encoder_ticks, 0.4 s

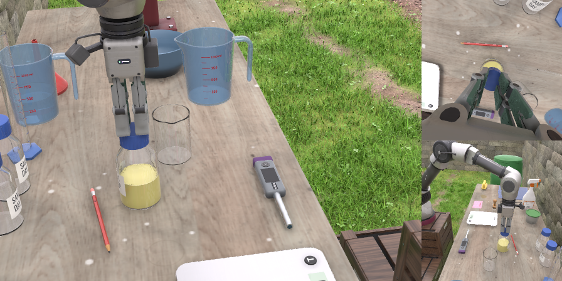R joints 107 35 74 0 70 166, 6 -680 160, 0 -1 -100, -100 5 0, 24. Camera 825 -664 608, -85 11 -52, 15 99 -3
3265,2450,2890,2048,2847,3936,24

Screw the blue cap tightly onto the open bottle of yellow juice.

3265,2437,2853,2052,2899,3950,64
